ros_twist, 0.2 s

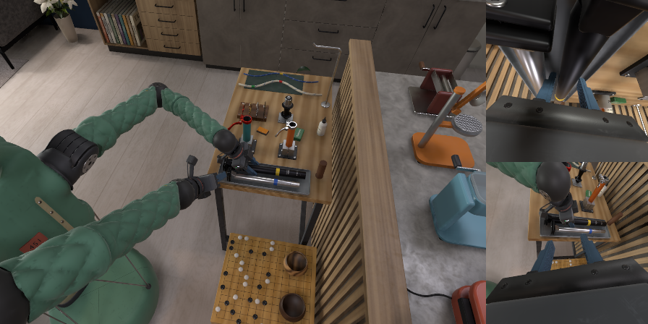R 542 383 206, 12 81 -57, 86 20 47, 50. L 609 599 24, 54 21 -81, -21 97 11, 41. Camera 855 -146 1051, -23 58 -78, 93 38 0

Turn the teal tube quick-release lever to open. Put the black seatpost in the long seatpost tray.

right_twist: {linear: {x: 0.000, y: 0.000, z: 0.000}, angular: {x: 0.00, y: 0.00, z: 0.00}}
right_gripper: {position: 0.050}
left_twist: {linear: {x: 0.001, y: 0.002, z: 0.066}, angular: {x: -0.01, y: 0.01, z: 0.00}}
left_gripper: {position: 0.041}
